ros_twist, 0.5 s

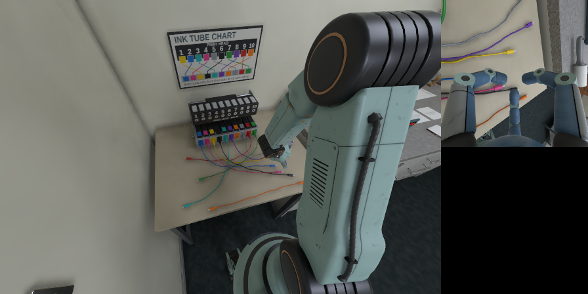R 383 -207 953, 24 -58 -77, -67 -68 30, 28, tips 0 -22 133, 19 11 133, -20 11 133. Base. Head -14 52. Camera 42 191 1556, 60 -15 -78, -25 -97 0

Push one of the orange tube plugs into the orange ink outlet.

twist: {linear: {x: -0.185, y: -0.068, z: -0.077}, angular: {x: 0.03, y: 0.01, z: -0.56}}
gripper: {position: 0.028}
thumb: {thumb_x: 0.000, thumb_y: 0.000, thumb_z: 0.000}
index: {index_x: 0.000, index_y: 0.000, index_z: 0.000}
middle: {middle_x: 0.000, middle_y: 0.000, middle_z: 0.000}
cmd_vel: {linear: {x: 0.000, y: 0.000}, angular: {z: 0.000}}
head: {pan: 0.00, tilt: 0.00}
